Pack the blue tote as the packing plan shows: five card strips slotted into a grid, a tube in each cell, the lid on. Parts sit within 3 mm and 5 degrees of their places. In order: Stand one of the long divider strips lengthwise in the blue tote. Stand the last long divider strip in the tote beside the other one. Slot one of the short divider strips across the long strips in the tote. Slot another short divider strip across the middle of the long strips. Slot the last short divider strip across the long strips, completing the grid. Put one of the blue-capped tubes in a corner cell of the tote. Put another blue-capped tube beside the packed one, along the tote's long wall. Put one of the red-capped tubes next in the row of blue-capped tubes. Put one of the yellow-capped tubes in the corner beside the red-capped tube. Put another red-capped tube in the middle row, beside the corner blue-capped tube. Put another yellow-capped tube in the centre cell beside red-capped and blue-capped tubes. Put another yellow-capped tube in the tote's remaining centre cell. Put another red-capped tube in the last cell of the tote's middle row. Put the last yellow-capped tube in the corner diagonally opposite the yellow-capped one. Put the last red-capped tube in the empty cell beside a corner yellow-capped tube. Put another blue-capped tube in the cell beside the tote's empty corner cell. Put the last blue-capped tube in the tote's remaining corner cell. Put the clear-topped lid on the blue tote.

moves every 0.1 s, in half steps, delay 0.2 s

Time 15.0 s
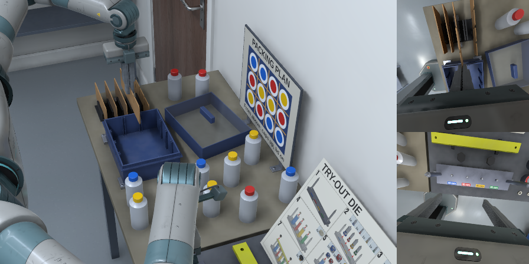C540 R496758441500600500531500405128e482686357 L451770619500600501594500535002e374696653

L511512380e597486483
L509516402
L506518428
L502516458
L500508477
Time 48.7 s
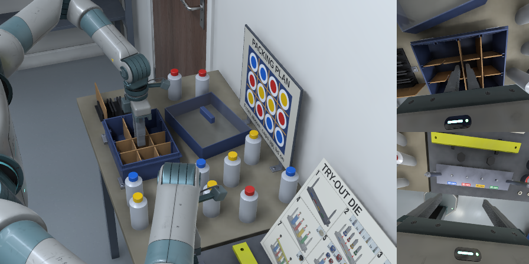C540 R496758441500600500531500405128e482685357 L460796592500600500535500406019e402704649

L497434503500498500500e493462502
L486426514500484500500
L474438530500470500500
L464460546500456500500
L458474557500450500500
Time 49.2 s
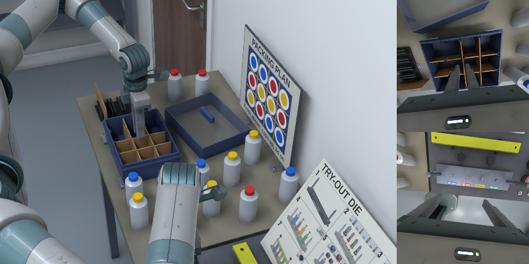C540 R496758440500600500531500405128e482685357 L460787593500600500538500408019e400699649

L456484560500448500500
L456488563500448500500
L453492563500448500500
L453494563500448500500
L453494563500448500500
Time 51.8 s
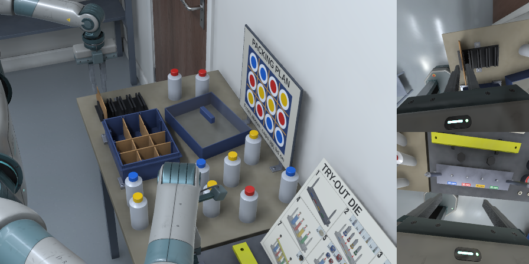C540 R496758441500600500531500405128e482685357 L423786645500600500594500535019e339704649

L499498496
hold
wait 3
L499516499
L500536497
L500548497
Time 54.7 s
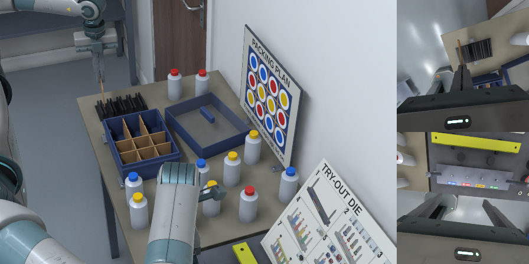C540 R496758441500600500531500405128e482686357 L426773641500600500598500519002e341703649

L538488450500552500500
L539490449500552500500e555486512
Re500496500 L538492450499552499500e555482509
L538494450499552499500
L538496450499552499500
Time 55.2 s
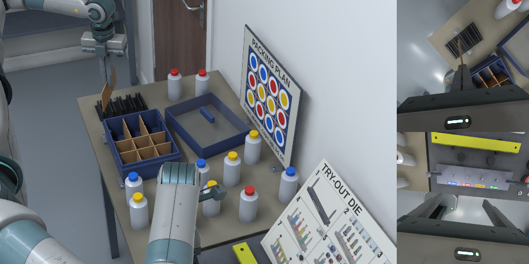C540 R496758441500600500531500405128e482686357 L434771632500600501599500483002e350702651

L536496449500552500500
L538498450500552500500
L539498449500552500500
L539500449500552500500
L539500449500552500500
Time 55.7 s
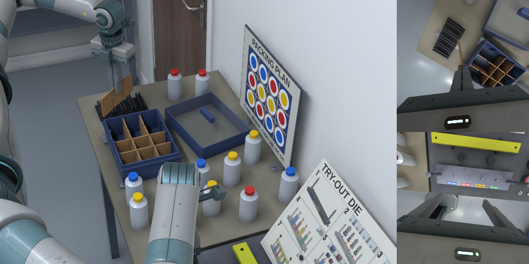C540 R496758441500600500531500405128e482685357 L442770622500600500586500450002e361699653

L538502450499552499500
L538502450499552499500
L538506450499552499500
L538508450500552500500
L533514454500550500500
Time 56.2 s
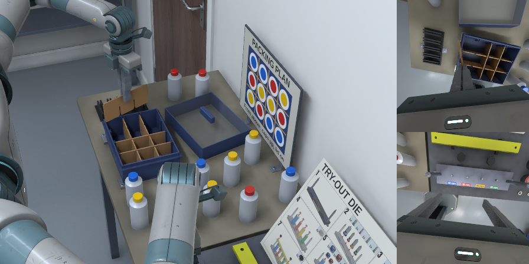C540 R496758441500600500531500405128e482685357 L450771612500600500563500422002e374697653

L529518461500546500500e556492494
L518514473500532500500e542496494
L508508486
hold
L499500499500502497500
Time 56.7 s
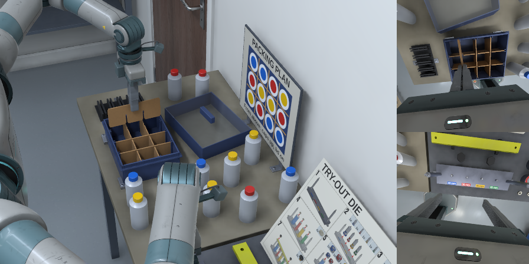C540 R496758441500600500531500405128e482685357 L456774605500600500537500407002e386696652

hold
hold
L497508500500500500500
L496520499
L496536499
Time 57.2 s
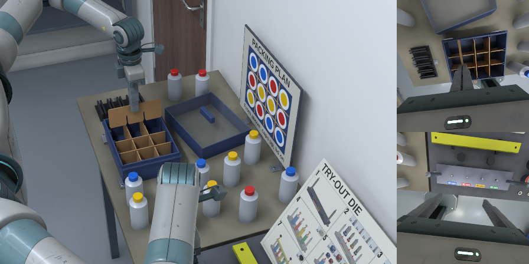C540 R496758441500600500531500405128e482685357 L456774604501600500535500406002e386696652

L496550499
L497560500
L497566500
L497568500
L499566499
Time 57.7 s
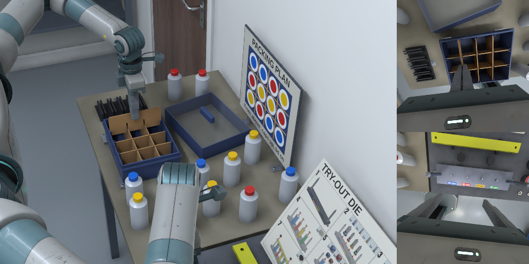C540 R496758441500600500531500405128e482685357 L456783604500600500535500406002e387699652

L499556499e517516497
L499544499
L499526499
hold
hold
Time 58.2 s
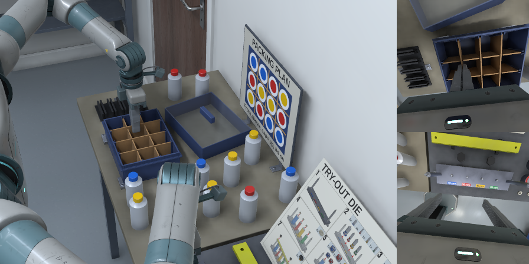C540 R496758441500600500531500405128e482685357 L456795604500600500535500406002e389704652

hold
L497500500500500500517
hold
hold
hold
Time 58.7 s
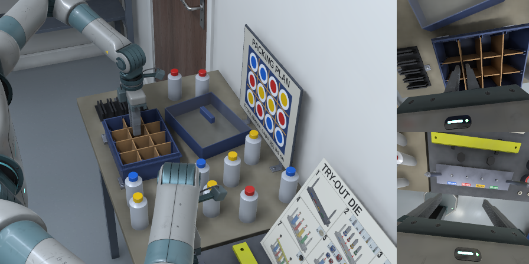C540 R496758441500600500531500405128e482685357 L456796604500600500535500406019e389704652

L499492499
L499464499
L500430497500500500523
L507398496501500499500
L518386487
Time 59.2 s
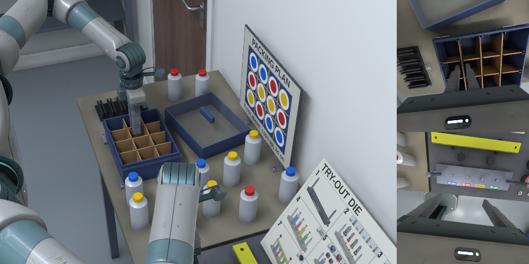C540 R496758441500600500531500405128e482685357 L456793604500600500535500406019e389704652

L553406471503500497500
L588436452501500496500e599464476
L618464439503500494500
L632480430504500493500
L635488428503500491500
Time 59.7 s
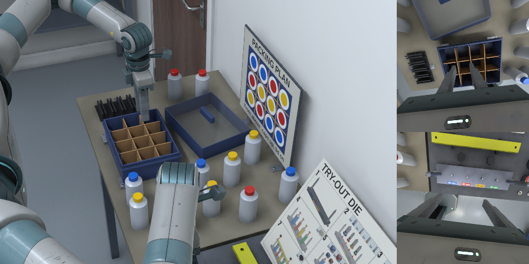C540 R495757441500600500531500405128e482685357 L465776600502600501535500406042e394697651

L635490428503502491500
L633492429501500490500
L635494428504500490500e624492428
L636496429503500489500
L638496428504500490500
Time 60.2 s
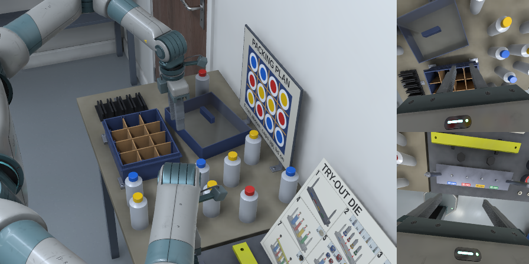C540 R496758440500600500531500405128e482685357 L492774586506600503535500406042e421694640

L636496429504500490500
L635498430504500490500
L635498430503500489500
L636500432503500489500
L636502432503500489500
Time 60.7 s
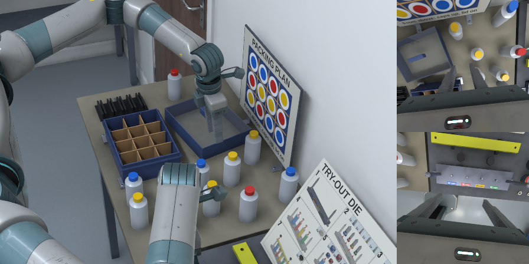C540 R496758440500600500531500405128e482685357 L517773573511599505535501406042e444694623

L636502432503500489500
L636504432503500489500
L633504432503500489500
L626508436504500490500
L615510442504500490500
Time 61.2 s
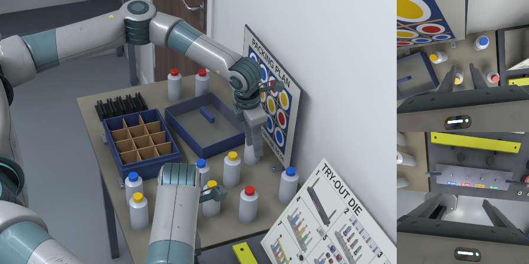C540 R496758440500600500531500405128e482685357 L548774558517598507535500406042e463697601

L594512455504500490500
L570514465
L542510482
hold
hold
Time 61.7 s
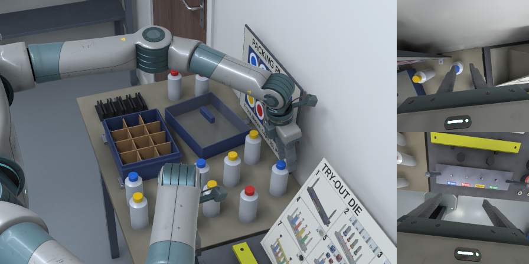C540 R496758440500600500531500405128e482685357 L567776547521597508535501406042e474702575

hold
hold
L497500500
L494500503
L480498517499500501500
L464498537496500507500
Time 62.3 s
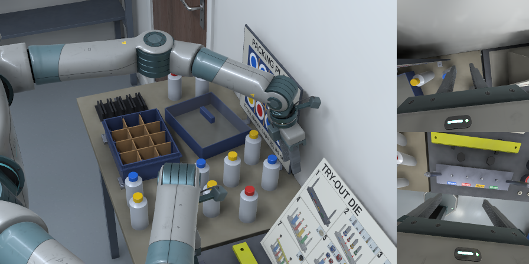C540 R496758440500600500531500405128e482685357 L570777547522597509535500406042e475703571

L448496553494500511500
L441498560495500514500
L444498554496500513500
L453496546496500510500
L468496530
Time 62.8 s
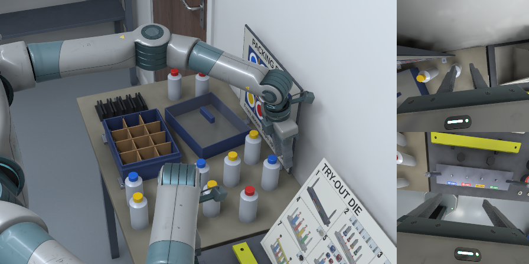C540 R496758440500600500531500405128e482685357 L564777553518598507535500406042e472702580

hold
hold
L496498501499500501500
L496498501
hold
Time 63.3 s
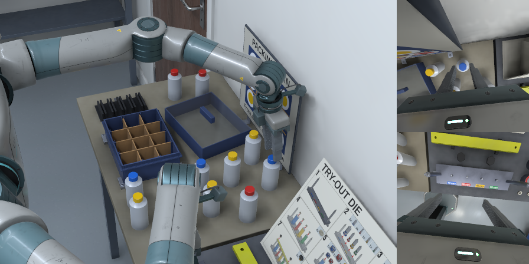C540 R496758440500600500531500405128e482685357 L558777559514599505535500406042e470702588

L496500501
L496512501
L496526501
L496534501
L496536501
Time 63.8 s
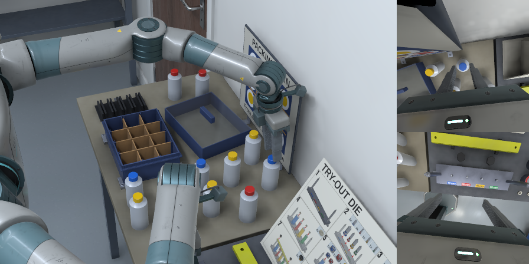C540 R496758440500600500531500405128e482685357 L558778559513599505535500406042e470702588

L496526501
L496516501
hold
hold
hold
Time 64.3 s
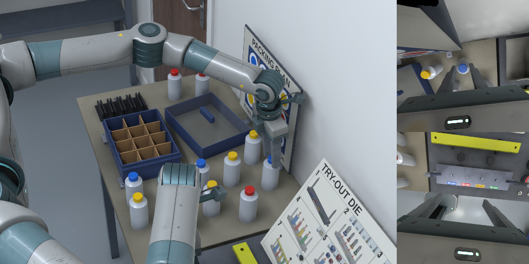C540 R496758440500600500531500405128e482685357 L558784559513599505535500406042e470705587

L497498500500502500479
hold
hold
L496498501500500500500
L496484501
L496458501
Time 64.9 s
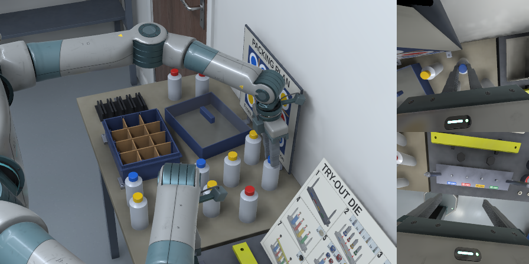C540 R496758440500600500531500405128e482685357 L558784559513599505535500406025e470706587

L497424503
L496394501
L496374501
L496362501
L480374512e490426507
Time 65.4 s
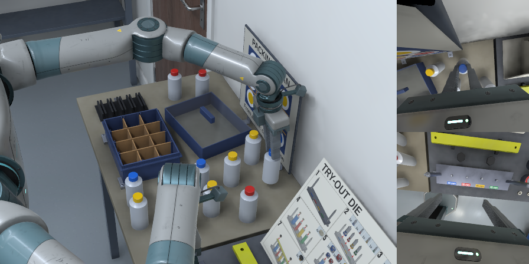C540 R496758440500600500531500405128e482685357 L558777559513599505535500406025e470701588

L449400529
L417432551
L392460568
L381476576
L374488578
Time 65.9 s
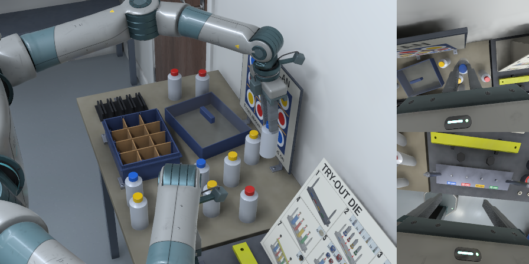C540 R496758440500600500531500405128e482685357 L552753562514599505535500406025e465687595

L372492577
L374494575
L372496577
L372498577
L372500577
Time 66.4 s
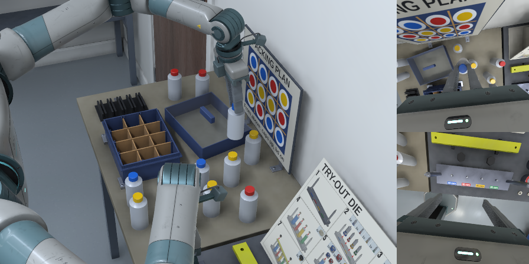C540 R496758440500600500531500405128e482685357 L531750576514599505535500406025e447684619

L372500577e389504579
L372502577e384502574
L372502577e381508568
L372504577
L374506578
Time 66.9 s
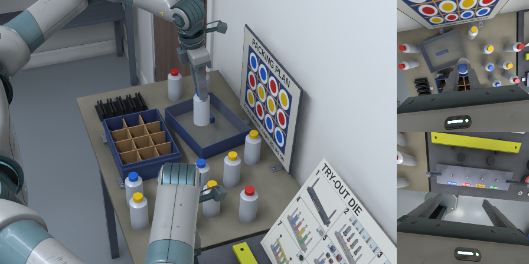C540 R496758440500600500531500405128e482685357 L505749592514599505535500406025e425684637

L374508578
L375510577
L383518568
L402530558
L428544542
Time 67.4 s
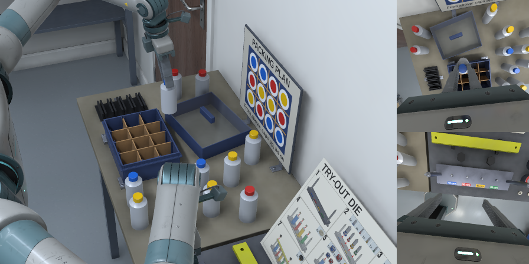C540 R496758441500600500531500405128e482685357 L480751608514599505535500406025e398688649

L458550523
L480544509
L493530502
hold
hold
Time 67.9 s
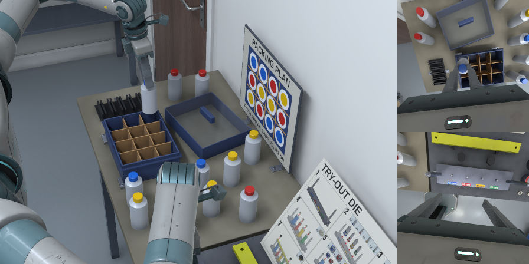C540 R496758441500600500531500405128e482685357 L466759616513599505535500406025e383694652

hold
hold
hold
L500514497e507496498
L501532496
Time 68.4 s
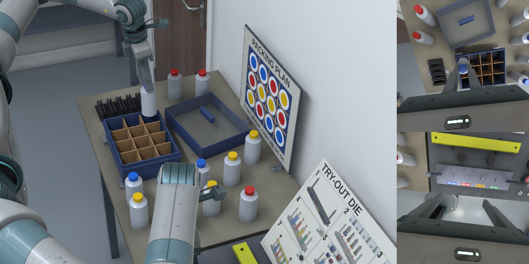C540 R496758441500600500531500405128e482685357 L466761616513599505535500406025e382695652

L499556496
L497574497
L497586497
L499588499
L499576499
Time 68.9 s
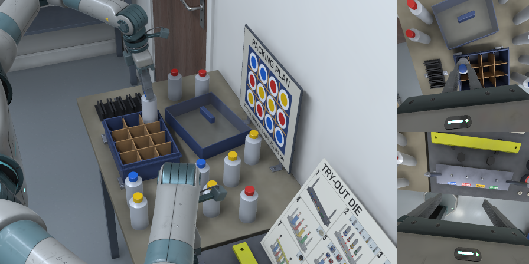C540 R496758441500600500531500405128e482685357 L466770616513599505535500406025e383696652

L499558499
L499536499
hold
hold
hold
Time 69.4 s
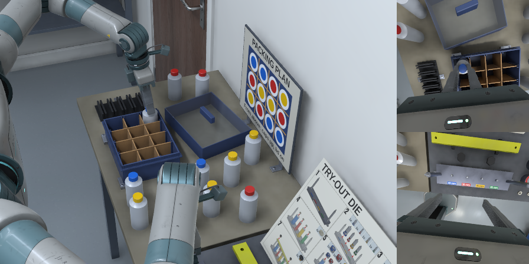C540 R496758441500600500531500405128e482685357 L467783615513599505535500406025e384701652

L497500500500500500517
hold
hold
hold
L499492499
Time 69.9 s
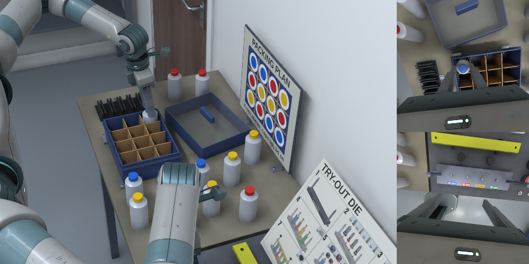C540 R496758441500600500531500405128e482685357 L467784616513599505535500406042e384702652

L501468493
L510444481
L530440452500500503500e561472489
L551452419499500507500e603472480
L568468393499500507500e634474469
L576482382497500509500e649480456
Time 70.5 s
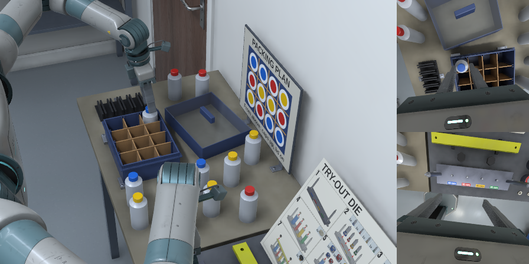C540 R495758441500600500531500405128e482685357 L468777613513599505535500406042e386700652

L579490376497500509500e648482449
L579492376
L578494375497500506500
L578498375497500506500
L578502375496500507500
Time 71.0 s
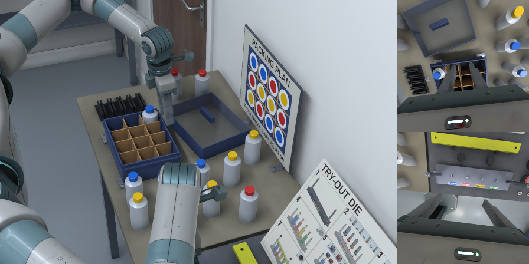C540 R496758441500600500531500405128e482685357 L483774591507600503535501406042e414695644

L576504376496500507500
L572508383e612506411
L564512395496500504500e597508415
L551516416497500503500
L539518437497500503500
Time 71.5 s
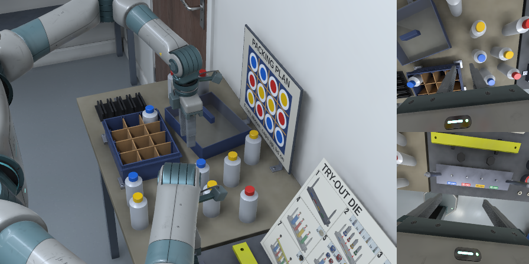C540 R496758440500600500531500405128e482685357 L499774566502600502535501406042e440695627

L522514463
hold
hold
hold
hold
